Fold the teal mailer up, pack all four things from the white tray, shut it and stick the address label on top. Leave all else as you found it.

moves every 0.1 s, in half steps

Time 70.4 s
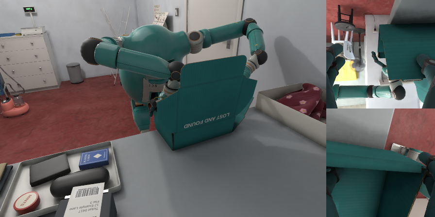C527 R495603425475596515440473575116t500433645i512566647m488566647e437530426 L566586463426555461540489409115t500567645i512435647m488435647e621528555

Rt500492499 L446482440491492467500
L444490451493488468500
L449496462495488472500
Rt500492498 L455502471496490478500
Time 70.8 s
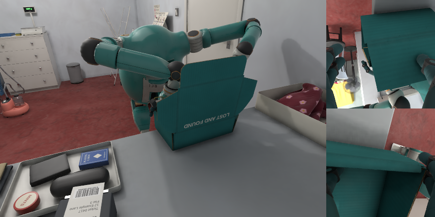C527 R495603425476596515440473575116t500433646i512566647m488566647e437531426 L554584453444568453541474413115t500567645i512435647m488435647e621528545

L471504479496494485500
hold
hold
hold
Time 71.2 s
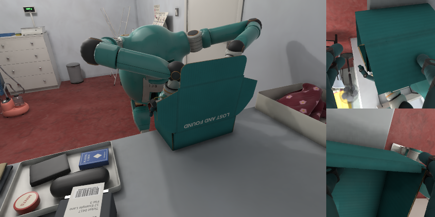C527 R495603425476596515440473575116t500433645i512566647m488566647e437531426 L551584451450571450542470415116t500567645i512435647m488435647e621528541

hold
L500518476489502485500e498498479
Rt500493499 L498528462477504470500
L493518468485510472500
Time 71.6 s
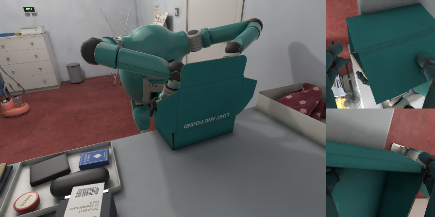C527 R495603425475596515440473575116t500433645i512566647m488566647e437530426 L551587447457571445537458417116t500567645i512435647m488435647e620528537

L495506479501514481500
L498502474511514484500
L497504469517514483500
L493508471524512480500
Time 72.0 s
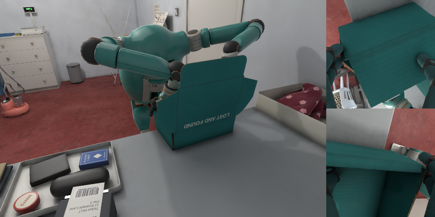C527 R495603425475596515440473575116t500433646i512566647m488566647e437530426 L550587443462579452523458412117t500568645i512435647m488432646e619528527

L488510475529510476500
L488514479534506475500t500499501
L489518480537502475500m500505501
L493520483538498473500m500506502e447486412
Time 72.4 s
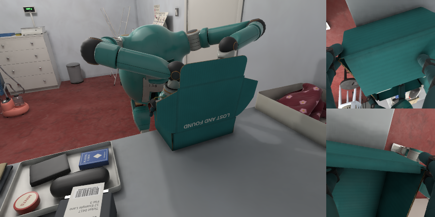C527 R494603425476596515440473575116t500433646i512566647m488566647e437530426 L548589440476594474512476404119t500568645i512434647m488430645e612527510

L496522488540494472500m500507502e442486415
L498522489538494473500t500498500m500507502e442490425
L499526492539496476500m500507502
L499530494538498480500
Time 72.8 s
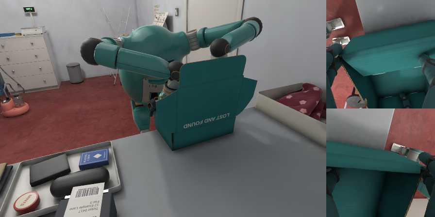C527 R494603425476596515440473575117t500432645i512566647m488566647e437531426 L547593439496600499513500401118t500569645i512434647m488433646e599524494

Rt500495498 L501532496535500485500t500497501m500507502
L503532500532500489500m500506501
Rt500495499 L502530501529500493500t500496501
L500520500520500497500t500496501
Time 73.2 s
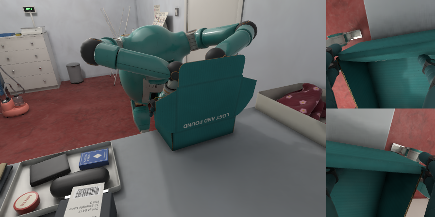C527 R494603425476596515440473575116t500433644i512566647m488566647e437531426 L547598440505598521513520403116t500568645i512433646m488436647e590528484

Lm500502500
Rt500495500 Lt500497501i500502500
Lm500501500
R491530499 Lm500500501
R493516493507500507500 Li500502501m500499501
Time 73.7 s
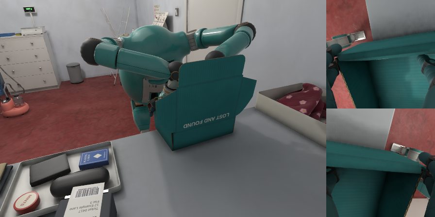C527 R495603425476596515440473575116t500433645i512566647m488566647e437531426 L546599440506597524513523404115t500567646i512433646m488436647e589528483

R496498485500502503500t500496500 L504504498502496501500
R494482474500514503500 L509500504503488500500
R492468473500524503500 L516498511505480496500i500503501m500501500
R487476481501528506500 L521496512506476495500
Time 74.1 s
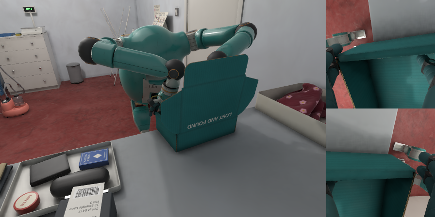C527 R494600420477596515446474580121t500428645i512566647m488566647e435529426 L548599441505596526520524405115t500567646i512434647m488435647e590528484

R483490486500528510500t500502500 L521496505505474493500m500500499
R485500480498520510500t500504501 L525500496506480492500i500499500m500499500
R488502472496512509500t500507501 L528502488506488492500m500498500
R493502468t500507502 L525502478503494492500
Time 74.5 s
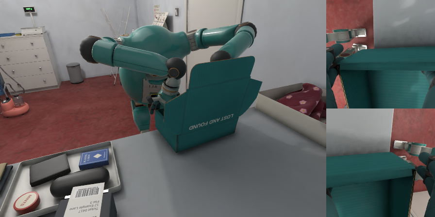C527 R494598418476595518455473585121t500428644i512566647m488566647e437529427 L550598439504596528529526408116t500567645i512435647m488434647e589528484

R495502462498510506500t500507502 L528502471
R496504461 L529504469
R496504461t500507501 L530504472
R493504468497512505500 L526504477
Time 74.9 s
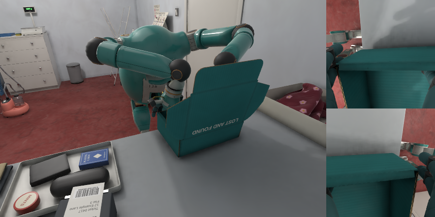C527 R497597411475595518455472585118t500431645i512566647m488566647e442530427 L552597432505596528527526407116t500567645i512435647m488434647e585529480

R493504475497508505500 L521502483503494495500
R500500486498492506500t500506501 L509500487503512495500
R511492495501476506500 L496494488505526496500
R513472502502480504500t500504501e523478509 L490472490504520498500
